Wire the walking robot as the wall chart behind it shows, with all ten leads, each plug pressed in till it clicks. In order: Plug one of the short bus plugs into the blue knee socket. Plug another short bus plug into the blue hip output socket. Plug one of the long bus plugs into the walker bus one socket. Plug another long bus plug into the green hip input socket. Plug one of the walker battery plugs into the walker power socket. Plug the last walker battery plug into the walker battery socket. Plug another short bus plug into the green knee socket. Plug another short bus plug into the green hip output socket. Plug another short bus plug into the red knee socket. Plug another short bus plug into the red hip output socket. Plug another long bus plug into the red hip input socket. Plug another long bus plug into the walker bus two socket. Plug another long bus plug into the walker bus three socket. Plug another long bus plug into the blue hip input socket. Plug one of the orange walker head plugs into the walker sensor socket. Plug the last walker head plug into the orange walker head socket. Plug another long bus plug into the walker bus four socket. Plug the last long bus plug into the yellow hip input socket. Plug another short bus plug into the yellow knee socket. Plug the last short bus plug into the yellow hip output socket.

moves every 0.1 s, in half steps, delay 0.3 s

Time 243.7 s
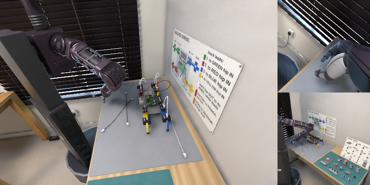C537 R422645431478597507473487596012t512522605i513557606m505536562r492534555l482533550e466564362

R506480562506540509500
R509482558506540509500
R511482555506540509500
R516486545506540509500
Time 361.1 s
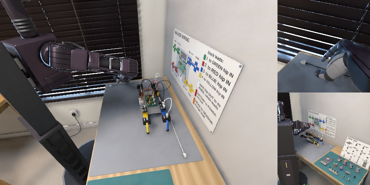C537 R438645485442580518500478597013t512521604i513558606m506537563r492534556l482533550e481575404

R468526527482514517500
R468528521489510511500
R474524511
R480518503498502501500
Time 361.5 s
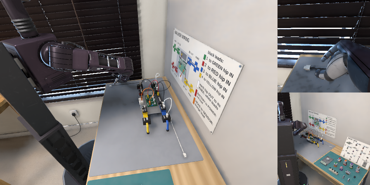C537 R431650492431571513516497599013t512521604i513558606m506537563r492534556l482533550e471576415

hold
hold
R498500501500500500500
hold
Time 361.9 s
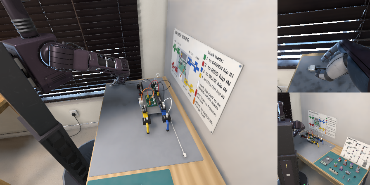C537 R427653493429569513518500598013t512521604i513558606m506537563r492534556l482533550e467579417

hold
hold
R494502500500498500500
R488508501500494500500
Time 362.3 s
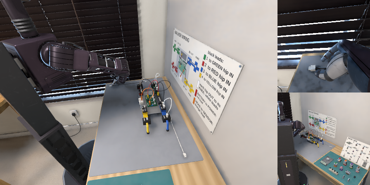C537 R427654493429569513518500598013t512521604i513558606m506537563r492534556l482533550e466579418

R483514505500490500500
R479516506499490498500
R478514504499494498500
R480512501
R484510500
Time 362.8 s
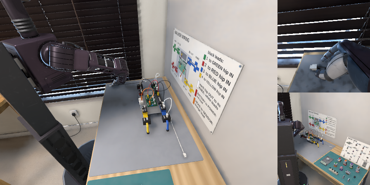C537 R425656494428569510514500599013t512521604i513558606m506537563r492534556l482533550e462580421

R488508501
hold
hold
Rt500505500i500494500
